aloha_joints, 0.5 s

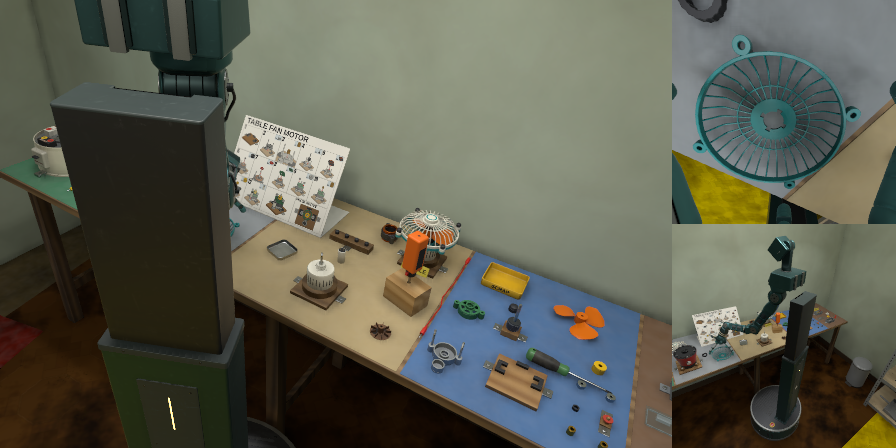R joints -13 22 63 37 -66 112, 512 161 853, 0 0 -100, -32 -95 0, 148, tips 0 -109 135, 95 55 137, -95 55 137. Torso joints 811. Base. Camera -725 -325 1747, 83 6 -56, 13 -99 7
[-0.224, 0.387, 1.092, 0.645, -1.148, 1.950, 1.00, 0.000, -0.109, 0.135, 0.095, 0.055, 0.137, -0.095, 0.055, 0.137, 0.811, 0.000, 0.000, 0.000]

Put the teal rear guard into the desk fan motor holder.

[-0.262, 0.371, 1.117, 0.626, -1.132, 2.003, 1.00, 0.000, -0.109, 0.135, 0.095, 0.054, 0.137, -0.095, 0.054, 0.137, 0.811, 0.000, 0.000, 0.001]
